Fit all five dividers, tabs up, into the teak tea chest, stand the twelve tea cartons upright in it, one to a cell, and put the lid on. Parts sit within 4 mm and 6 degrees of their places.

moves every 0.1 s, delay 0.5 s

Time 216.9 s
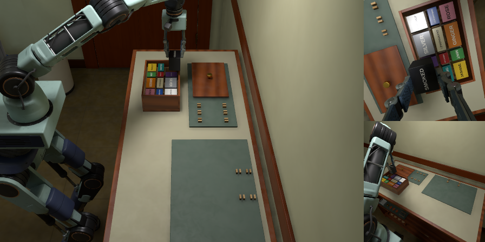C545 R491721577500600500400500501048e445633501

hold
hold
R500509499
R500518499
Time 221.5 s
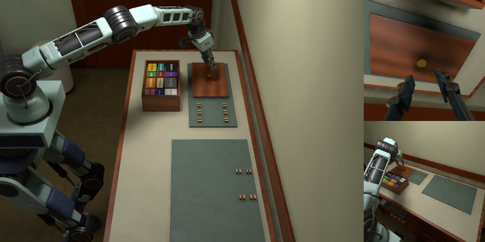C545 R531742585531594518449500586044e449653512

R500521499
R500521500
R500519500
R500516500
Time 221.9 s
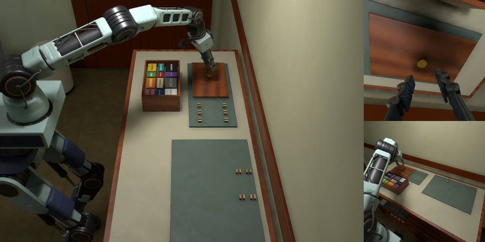C545 R531744585531593518450500586044e449653512

R500510500e503508498
R500506500
hold
hold
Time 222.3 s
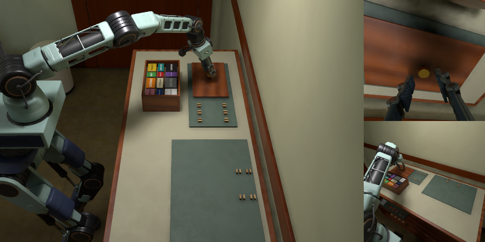C545 R531753585531593518449500586044e450658513

R500499500500500500468
hold
hold
hold
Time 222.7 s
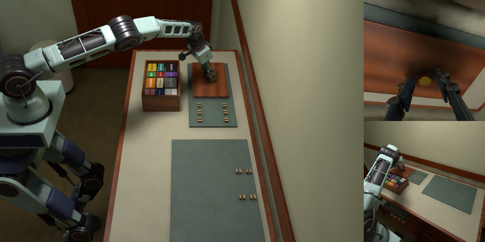C545 R531757584531593518449500586044e451662513

R500500500
hold
hold
hold
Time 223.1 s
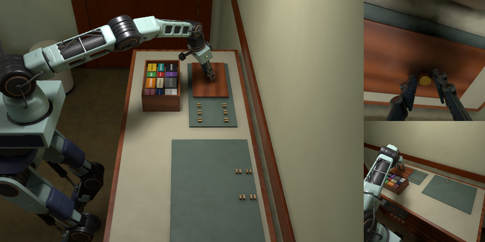C545 R531757584531593518449500586029e451662513

R500491500
R499480500
R497465499
R491458497
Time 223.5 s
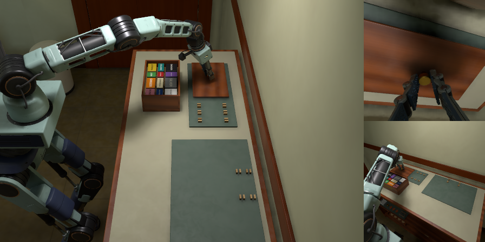C545 R531757585531593518449500586024e451662513

R481456494
R469461490
R460471486
R454481484
R451491482
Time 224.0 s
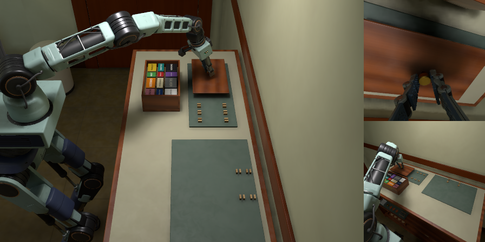C545 R530750584531593518449501586024e450656512

R450496482e477465488
R450499483e476469491
R451500483e475472495
R453502484e475475498
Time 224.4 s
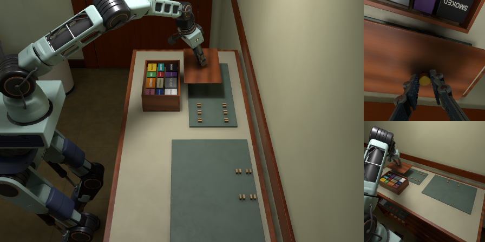C545 R518734580532593518449500586024e445634505

R457504485e477480500
R469506489e484488502
R480507493e491495504
R490504496e497498502
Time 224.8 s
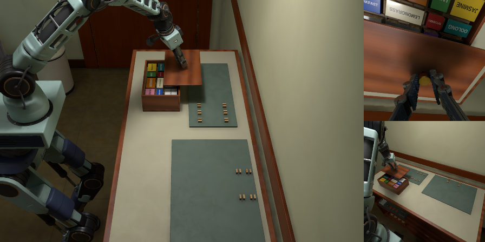C545 R497731572532593518450500586024e434617499

R497500499499500500500e500500501
hold
R500499501
hold
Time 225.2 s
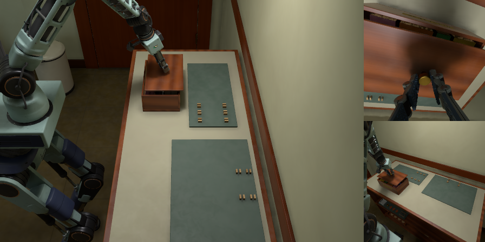C545 R479733566532593518449500586024e423608499

R500500500
hold
R500500500
R500500501500500501500
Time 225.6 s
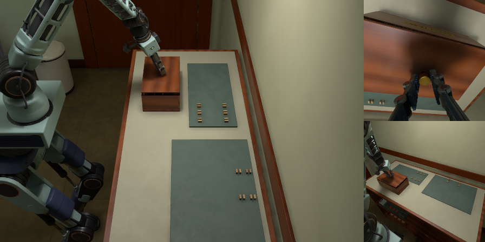C545 R477735565532593517450501586024e423607500

hold
R500500500
R500501500
R499503499
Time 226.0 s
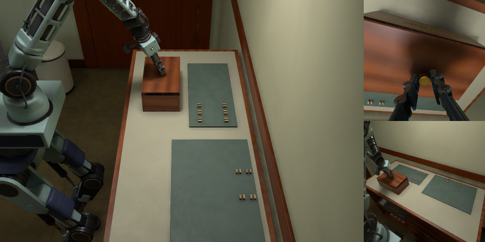C545 R477735565532593517450501586024e423607500

R500503500
R499504499
R500504500
R499505500
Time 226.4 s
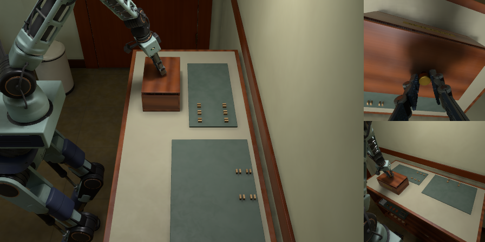C545 R477736565531594517450501586024e424608500

hold
hold
R500502500
R500498500
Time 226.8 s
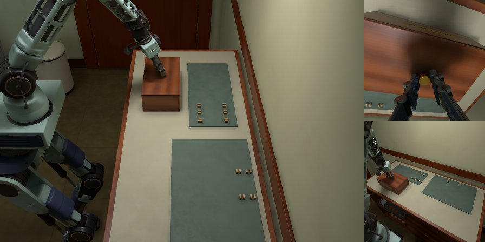C545 R477737565531594518450500586024e424609500

R500495500
R500492500
hold
hold
hold
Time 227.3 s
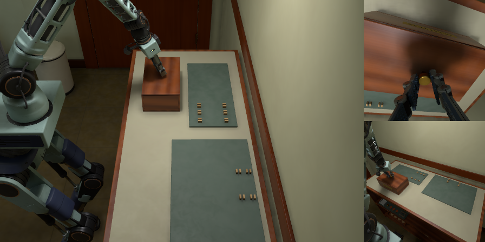C545 R477737565531593518450501586024e424609501

hold
hold
R499499499
hold
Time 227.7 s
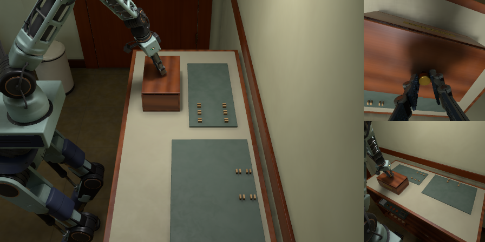C545 R477735565531594517450501586024e424608500

R499498499499500499500
hold
R499499500499500500500
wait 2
R500499500
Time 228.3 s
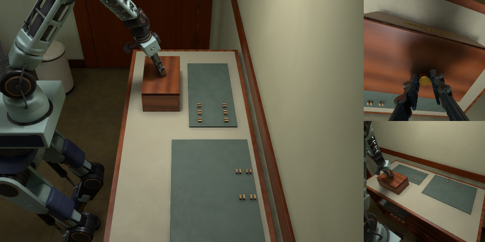C545 R477735565531594517450501586024e423608500

R500501500
R500502500
R500503500
R500503499
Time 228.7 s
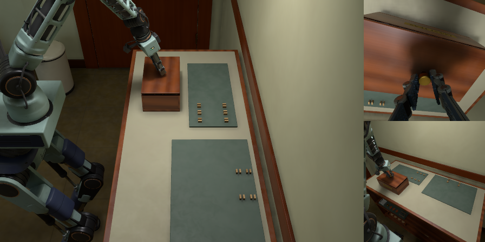C545 R477735565531594516450502586024e423608500

R500504499
R499503500
R499502500
hold
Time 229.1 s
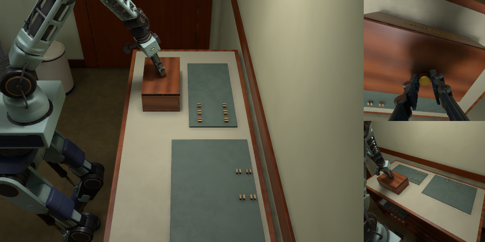C545 R477736565531594516450502586024e423608501

hold
R500502500500500500519
hold
hold
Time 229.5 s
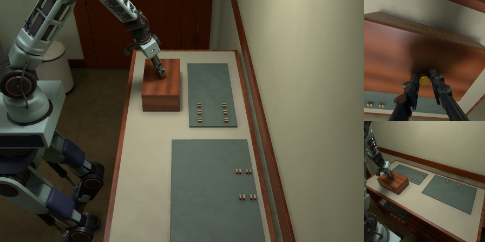C545 R477738565531594516450503586024e424609502

hold
hold
hold
hold
hold
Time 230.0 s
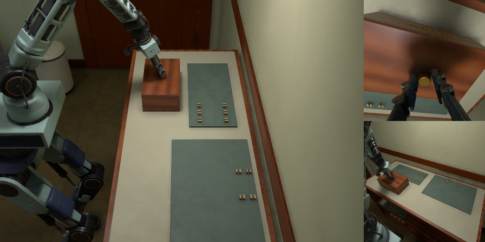C545 R477738565531594515450503586036e424609502

R500491500
R499480500
R498468500
R496461500500500501540
R489457500500500501540
R480457500500500500540
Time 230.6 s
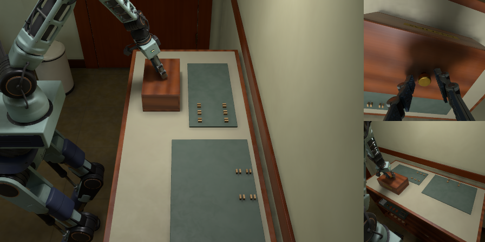C545 R477738565531594515450503586044e424609502

R472463501500500500538
R468471501
R473482500
R481489500
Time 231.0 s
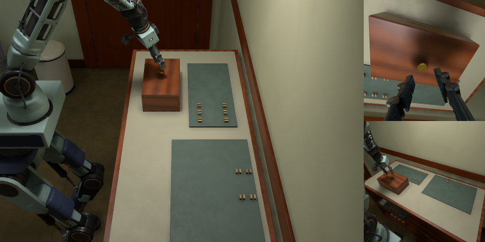C545 R475723565531594516450502586047e419604496

R490495500
hold
R500500500
hold
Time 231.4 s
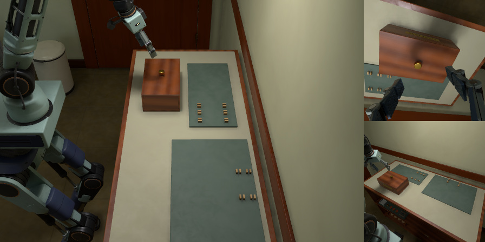C545 R463708565531594516450502586089e406595490

hold
hold
hold
hold
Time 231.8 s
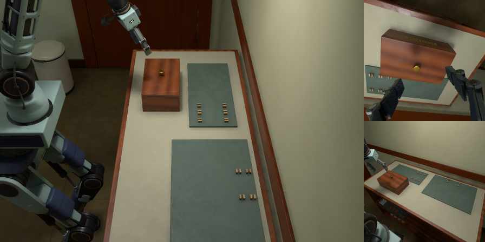C545 R460706565531594516450502586089e402593489

hold
hold
hold
hold
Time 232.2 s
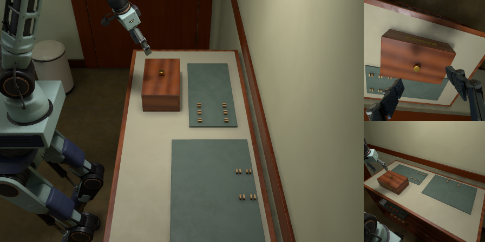C545 R459706565531594516450502586089e402593489

hold
hold
hold
hold
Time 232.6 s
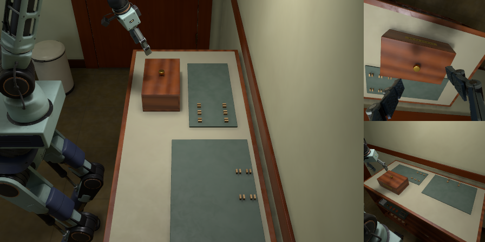C545 R459706565531594516450502586089e402593489

done
